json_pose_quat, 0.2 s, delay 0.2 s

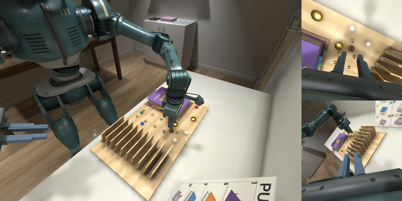R 415 -164 236, 26 87 -42, 80 -43 -41, 12. L 527 224 72, -2 0 -100, 37 -93 -1, 29. Base. Camera 777 -105 522, -59 50 -63, 67 75 -2
{"right": {"position": [0.415, -0.164, 0.236], "rotation": [0.413, -0.773, -0.336, -0.345], "gripper": 0.012}, "left": {"position": [0.527, 0.224, 0.072], "rotation": [0.002, -0.982, -0.188, 0.009], "gripper": 0.029}, "base": [0.000, 0.000, 0.000]}

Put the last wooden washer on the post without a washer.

{"left": {"position": [0.527, 0.223, 0.056], "rotation": [0.001, -0.982, -0.189, 0.007]}}
